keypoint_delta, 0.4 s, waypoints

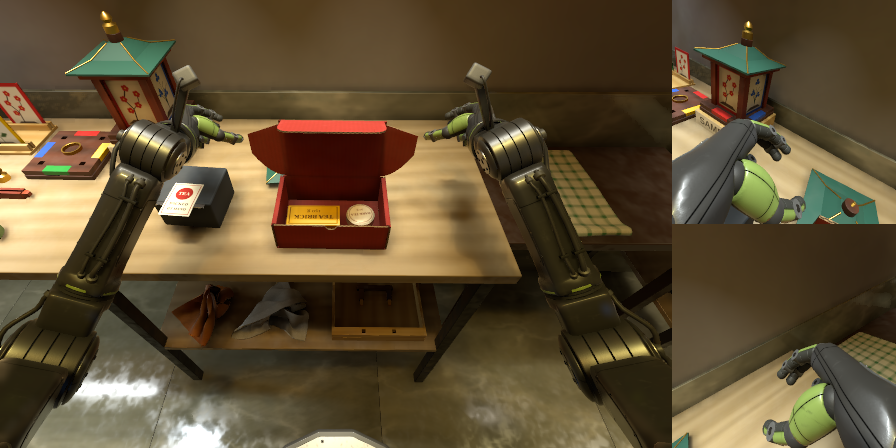R 205 369 553, -49 60 63, 75 -9 66, 52, tips 15 13 125, 23 80 125, 6 80 125, -10 40 66, -21 39 60. L -215 374 551, 50 61 62, 74 8 -67, 53, tips 15 -13 124, 24 -80 125, 6 -80 125, -10 -40 66, -21 -39 59. Base. Head 0 50. Camera 539, 0 77 64, 100 0 0

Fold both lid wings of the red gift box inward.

R502502505500501497501505496t500500500i500500500m500500500r500500499l501500499 L498498504503501498495502503t500500500i500500500m500500500l500500499 B500500500
